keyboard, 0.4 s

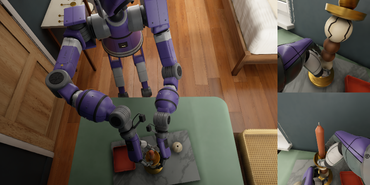R -22 792 122, 56 82 -8, -14 0 -99, 18, tips 17 25 124, 15 71 125, 7 44 66, -10 41 58. L -15 965 122, -55 70 -45, -63 0 78, 29, tips 15 -17 124, 16 -78 125, 7 -45 63, -10 -43 56. Base. Camera 1828, -8 88 47, 100 9 0

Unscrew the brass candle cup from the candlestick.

R> d2 r1 w1 e40 x5 thumb -1 3 0 index -1 -4 0 middle -1 0 8 ring 0 0 7 L> x15
